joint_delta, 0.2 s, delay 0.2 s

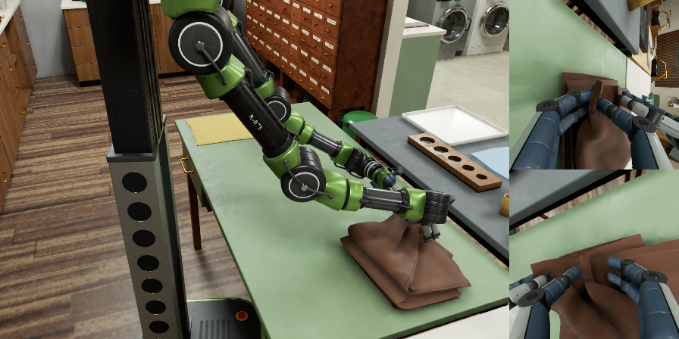R joints 1 28 51 62 -74 59, 693 -97 880, 37 30 -88, 13 -95 -27, 38, tips 0 -28 146, 12 26 147, -12 27 147. L joints -4 24 37 108 -64 42, 671 3 869, 50 -63 -60, 12 -63 77, 1, tips 0 10 143, 12 -8 144, -12 -10 145. Torso joints 733. Base. Camera 136 -1063 1687, 5 85 -52, 100 -6 0

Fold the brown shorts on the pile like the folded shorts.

R471491536430517557501t500501500i500501500m500500500 L500500500501499499499t500485492i500511495m500513495 B500500500
